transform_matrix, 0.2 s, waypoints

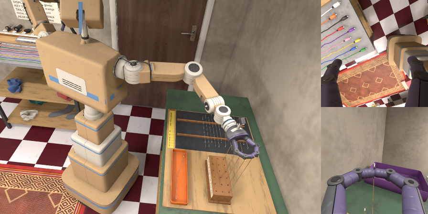R -132 -913 361, -71 -71 -1, -71 71 0, 0, tips 0 -7 130, 0 5 130. L 349 467 245, 0 0 -100, -1 -100 0, 126, tips 0 75 146, 0 -74 147. Base. Camera -744 -770 1030, 68 28 -68, 46 -88 9
right matrix: -0.001 -0.708 -0.707 -0.132 -0.006 0.707 -0.708 -0.913 1.000 0.003 -0.005 0.361; gripper: 0.000; thumb: 0.000 -0.007 0.130; index: 0.000 0.005 0.130
left matrix: 1.000 -0.008 0.000 0.349 -0.008 -1.000 0.000 0.467 0.000 0.000 -1.000 0.245; gripper: 0.126; thumb: 0.000 0.075 0.146; index: 0.000 -0.074 0.147
base: 0.000 0.000 0.000

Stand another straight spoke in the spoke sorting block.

right matrix: -0.002 -0.708 -0.706 -0.132 -0.007 0.706 -0.708 -0.913 1.000 0.004 -0.006 0.346; thumb: 0.000 -0.005 0.129; index: 0.000 0.000 0.127
left matrix: 1.000 -0.006 0.001 0.349 -0.006 -1.000 0.000 0.467 0.001 0.000 -1.000 0.245
